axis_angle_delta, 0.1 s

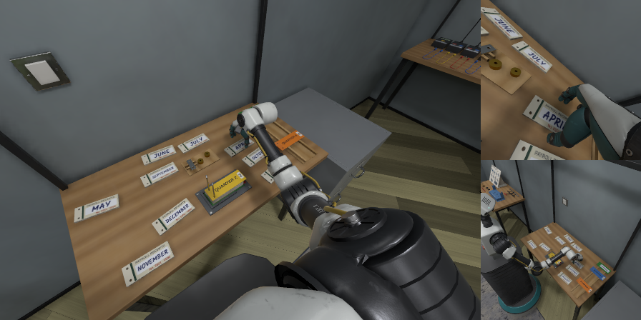R 586 -395 56, 0 0 -100, 99 11 0, 72, tips 15 5 125, 23 91 126, 6 93 126, -10 40 66, -22 39 60. Base. Head -34 49. Camera 90 -39 659, 51 -38 -77, -56 -83 3

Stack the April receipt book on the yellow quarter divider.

position: 0.6 -0.7 -1.4; rotation: -0.63 -0.77 -0.03 0.2; gripper: 6.7; thumb: 0.0 0.2 0.0; index: 0.0 -0.2 0.0; middle: 0.0 -0.4 0.0; ring: 0.0 0.0 0.1; little: 0.0 0.0 0.0
base: 0.0 0.0 0.0
head: 0.1 0.0
